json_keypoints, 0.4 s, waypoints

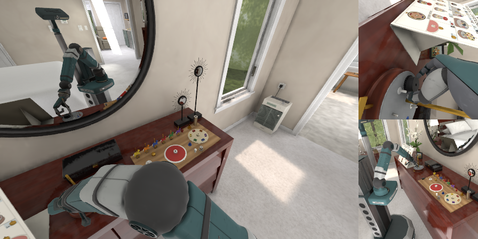R 261 624 63, 52 18 -83, -33 94 0, 27, tips 15 18 124, 15 76 126, 6 44 72. Base. Camera 27 174 675, 80 0 -60, 0 -100 0
{"arm": {"points": [198.8, 601.9, 163.1, 268.9, 602.0, 62.9, 253.2, 646.2, 62.9], "thumb": [14.7, 17.6, 124.4], "index": [14.8, 75.7, 125.7], "middle": [6.4, 43.6, 72.2]}, "base": [0.0, 0.0, 0.000]}

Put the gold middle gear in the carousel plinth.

{"arm": {"points": [199.5, 598.6, 180.3, 268.6, 598.1, 79.5, 253.3, 642.4, 79.6], "thumb": [14.5, 17.8, 124.4], "middle": [6.4, 43.3, 73.9]}, "base": [0.3, 0.0, 0.000]}
